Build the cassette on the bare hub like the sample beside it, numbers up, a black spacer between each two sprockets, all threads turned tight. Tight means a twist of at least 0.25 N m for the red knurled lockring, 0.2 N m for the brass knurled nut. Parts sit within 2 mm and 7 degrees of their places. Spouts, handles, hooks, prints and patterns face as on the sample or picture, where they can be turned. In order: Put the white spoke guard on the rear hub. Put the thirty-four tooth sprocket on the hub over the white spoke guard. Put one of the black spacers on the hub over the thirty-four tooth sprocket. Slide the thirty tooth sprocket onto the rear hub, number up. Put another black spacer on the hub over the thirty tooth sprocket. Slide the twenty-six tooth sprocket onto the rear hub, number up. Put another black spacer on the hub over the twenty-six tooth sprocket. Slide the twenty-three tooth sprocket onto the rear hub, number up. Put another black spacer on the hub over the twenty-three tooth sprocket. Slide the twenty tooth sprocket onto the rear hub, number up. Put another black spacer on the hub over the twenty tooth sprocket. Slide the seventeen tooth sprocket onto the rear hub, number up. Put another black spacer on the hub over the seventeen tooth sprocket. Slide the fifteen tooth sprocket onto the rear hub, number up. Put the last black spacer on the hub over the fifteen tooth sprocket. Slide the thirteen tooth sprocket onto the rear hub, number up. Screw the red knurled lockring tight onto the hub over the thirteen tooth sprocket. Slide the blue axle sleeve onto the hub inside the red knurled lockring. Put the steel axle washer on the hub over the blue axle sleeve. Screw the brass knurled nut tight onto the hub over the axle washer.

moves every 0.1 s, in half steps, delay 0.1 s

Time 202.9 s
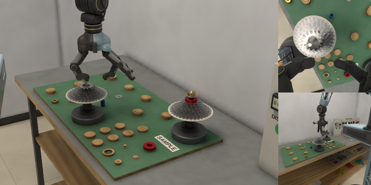C525 R467637569501600501599499512045t500465658i530624657m500533660r470624657e428470522

R589502417500534500500
R589504417500532500500
R591514416500532500500
R589528417500532500500
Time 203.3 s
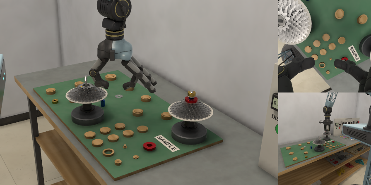C525 R486638552501600500599500489045t500465658i530624657m500533660r470624657e436470515

R588544419500532500500
R586560419498532500500
R576572430498528500500
R558580445500522498500
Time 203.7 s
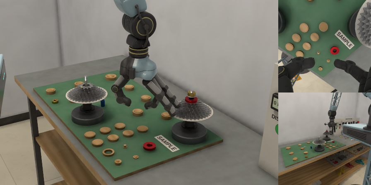C525 R506651533499600500593501464045t500465658i530624657m500533660r470624657e455480511

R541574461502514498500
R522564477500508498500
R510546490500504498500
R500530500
